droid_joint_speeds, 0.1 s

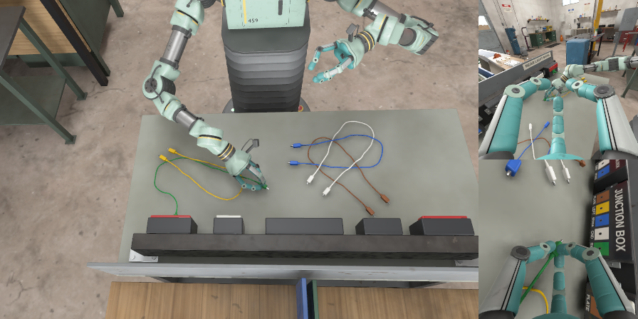R joints 59 30 -67 86 85 -47 59, 635 -21 888, 43 68 -59, 89 -21 41, 6, tips 0 -13 147, 5 3 143, -12 9 147. L joints 30 61 -7 144 -111 51 -67, 410 147 1182, 55 -83 -12, -72 -54 43, 29, tips 0 23 146, 20 -11 147, -20 -11 147. Torso joints 364. Base. Camera 1059 -5 1988, -42 -8 -90, -2 100 -7

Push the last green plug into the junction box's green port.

[-0.13, -0.17, 0.21, 0.33, -1.10, -0.49, 1.48, 1.00, 0.000, 0.000, 0.000, 0.000, 0.000, 0.000, 0.000, 0.000, 0.000, 0.00, 0.00, 0.00, 0.00, 0.00, 0.00, 0.00, 0.79, 0.000, 0.000, 0.000, 0.000, 0.000, 0.000, 0.000, 0.000, 0.000, 0.000, 0.000, 0.000, 0.00]
